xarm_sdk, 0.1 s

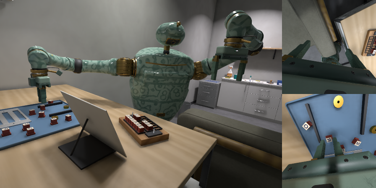R 267 -651 53, -1 0 -100, 78 63 -1, 25. L 512 142 231, 0 0 -100, 0 -100 0, 110. Base. Camera 1079 -331 301, -95 20 -24, 19 98 6
right.set_servo_cartesian([266.9, -651.1, 53.4, -179.5, -0.5, 129.0])
right.set_gripper_position(190)
left.set_servo_cartesian([512.2, 142.5, 231.2, -180.0, 0.1, 0.0])
left.set_gripper_position(850)
base.move(0.0, 0.0, 0.0)

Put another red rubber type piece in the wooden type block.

right.set_servo_cartesian([267.4, -651.3, 38.8, -179.6, -0.5, 129.2])
left.set_servo_cartesian([512.3, 142.5, 231.2, -180.0, 0.1, 0.0])
base.move(0.0, -0.1, 0.0)
